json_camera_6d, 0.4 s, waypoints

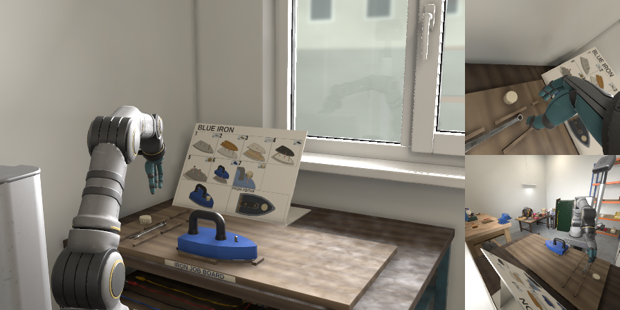R -219 91 1434, 1 98 20, 6 -20 98, 46, tips 12 10 104, 17 68 105, 4 69 105. Base. Camera 498, -1 -98 -19
{"arm": {"position": [-0.219, 0.091, 1.434], "rotation": [-0.998, -0.001, 0.062, 0.061, -0.203, 0.977], "gripper": 0.046, "thumb": [0.012, 0.010, 0.104], "index": [0.017, 0.068, 0.105], "middle": [0.004, 0.069, 0.105]}, "base": [0.000, 0.000, 0.000]}

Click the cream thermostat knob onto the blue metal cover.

{"arm": {"position": [-0.251, 0.152, 1.481], "rotation": [-1.000, 0.015, -0.012, -0.015, -0.192, 0.981], "gripper": 0.046, "thumb": [0.012, 0.010, 0.104], "index": [0.017, 0.069, 0.105], "middle": [0.004, 0.069, 0.105]}, "base": [0.000, 0.000, 0.000]}
